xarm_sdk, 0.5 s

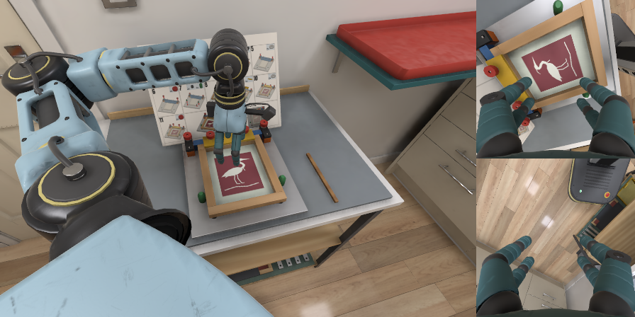R 335 -324 153, 0 0 -100, -13 99 0, 70, tips 19 -43 131, 19 43 131, -19 43 131, -19 -43 131. L 341 326 151, 1 1 -100, -80 -60 -1, 69, tips 19 43 131, 19 -43 131, -19 -43 131, -19 43 131. Base. Head 46 50. Camera 105 56 534, 44 47 -77, 72 -69 0
right.set_servo_cartesian([335.5, -324.4, 152.6, 179.7, -0.2, -172.7])
right.set_gripper_position(534)
right.move_thumb(18.6, -43.0, 131.3)
right.move_index(18.6, 43.3, 131.0)
right.move_middle(-18.6, 43.3, 131.0)
right.move_ring(-18.6, -43.3, 131.0)
left.set_servo_cartesian([340.7, 326.4, 151.5, -179.3, -0.1, -53.0])
left.set_gripper_position(528)
left.move_thumb(18.5, 42.9, 130.9)
left.move_index(18.6, -42.7, 131.0)
left.move_middle(-18.6, -42.5, 131.0)
left.move_ring(-18.6, 42.7, 130.9)
base.move(0.0, 0.0, 0.0)
head.move(46.5, 49.9)

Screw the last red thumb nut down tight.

right.set_servo_cartesian([335.6, -324.3, 152.6, 179.7, -0.2, -172.7])
right.set_gripper_position(532)
right.move_thumb(18.6, -43.2, 131.3)
right.move_index(18.6, 42.9, 130.7)
right.move_middle(-18.6, 42.9, 130.7)
right.move_ring(-18.6, -42.8, 130.7)
left.set_servo_cartesian([337.5, 324.1, 152.6, -179.8, -0.1, -53.5])
left.set_gripper_position(532)
left.move_thumb(19.1, 42.9, 131.2)
left.move_index(18.6, -42.7, 131.1)
left.move_middle(-18.6, -42.8, 130.5)
left.move_ring(-18.6, 43.1, 130.9)
